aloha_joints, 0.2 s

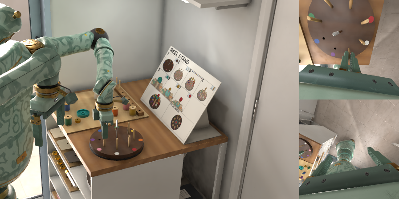R joints 130 42 -93 114 -101 122 -149, 375 -168 366, 0 0 -100, 0 -100 0, 110. L joints 98 68 -112 132 102 -89 126, 342 283 81, 0 0 -100, 57 -82 0, 7. Torso joints 351. Base. Camera 980 -1145 1086, -27 84 -47, 94 33 5
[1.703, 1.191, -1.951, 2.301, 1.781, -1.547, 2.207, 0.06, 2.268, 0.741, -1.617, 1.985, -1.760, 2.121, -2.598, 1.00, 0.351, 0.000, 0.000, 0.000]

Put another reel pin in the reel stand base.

[1.687, 1.188, -1.954, 2.298, 1.759, -1.534, 2.206, 0.00, 2.268, 0.742, -1.617, 1.985, -1.760, 2.121, -2.598, 1.00, 0.351, 0.000, 0.000, 0.000]
